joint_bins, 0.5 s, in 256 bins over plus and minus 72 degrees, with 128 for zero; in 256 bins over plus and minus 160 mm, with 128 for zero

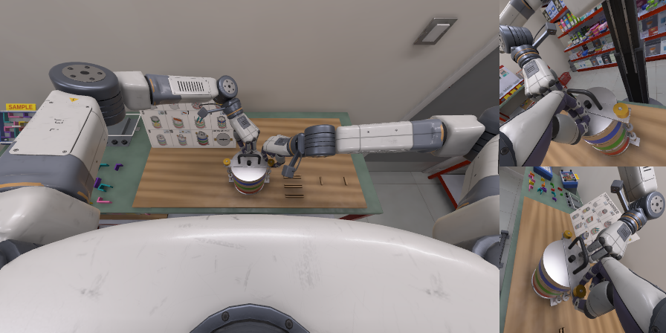R joints 78 50 -107 130 41 -46 46, 397 -76 193, 0 0 -100, 62 78 0, 12, tips 15 27 124, 15 65 125, 6 43 74, -10 40 66, -21 39 59. L joints 83 19 -111 75 140 -72 -95, 444 18 184, -21 -2 -98, 69 70 -16, 0, tips 16 -47 120, 23 -54 124, 5 -51 121, -10 -43 56, -22 -41 51. Torso joints 877. Base. Head 0 63. Camera 109 0 719, 46 0 -89, 0 -100 0

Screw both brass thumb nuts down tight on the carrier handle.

122 126 134 131 117 114 147 0 129 140 124 130 117 124 128 128 124 128 128 124 129 129 125 128 128 128 128 128 128 128 0 128 128 128 128 128 128 128 128 128 128 128 128 128 128 128 128 128 128 128 128 128
